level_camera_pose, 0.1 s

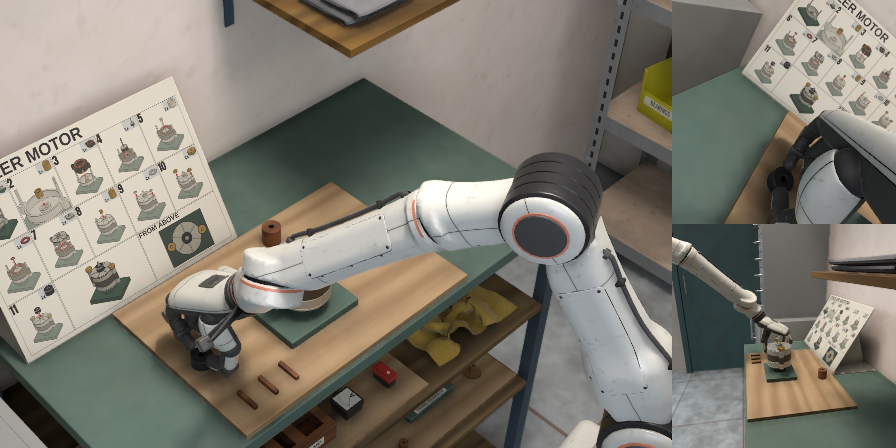R -181 1304 1138, -1 100 2, -73 -2 69, 14, tips 24 41 154, 25 90 156, 9 62 95, -14 58 85, -30 57 77. Camera 1325, 1 67 74, 100 -2 0
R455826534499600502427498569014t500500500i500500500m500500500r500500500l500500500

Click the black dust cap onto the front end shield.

R455825534499600502427498569000t502510496i502490496m500500496r499501496l500501497
